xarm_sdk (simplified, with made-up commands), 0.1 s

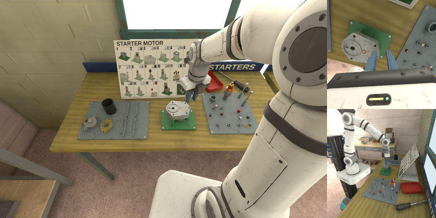R 442 146 125, 0 1 -100, 61 -79 -1, 24. Camera -3 167 605, 60 14 -79, 23 -97 0
arm.set_servo_cartesian([442.3, 146.3, 125.2, -179.5, -0.1, 37.5])
arm.set_gripper_position(183)

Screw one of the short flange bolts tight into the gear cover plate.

arm.set_servo_cartesian([468.6, 100.4, 116.0, -180.1, -0.1, 46.5])
